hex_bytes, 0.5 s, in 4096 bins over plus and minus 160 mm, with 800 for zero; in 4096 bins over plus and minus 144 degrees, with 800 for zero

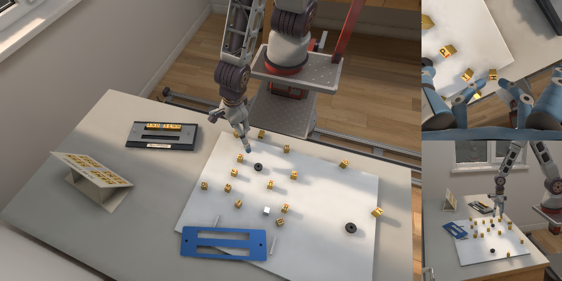R 20 701 530, 0 100 1, -59 -1 81, 126, tips 18 -98 131, 18 104 128, -18 20 147, -18 -20 147. Camera 758, -7 82 57, 100 8 0

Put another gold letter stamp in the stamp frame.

81080D8D98008007FD000800800800800800800800800800800800800
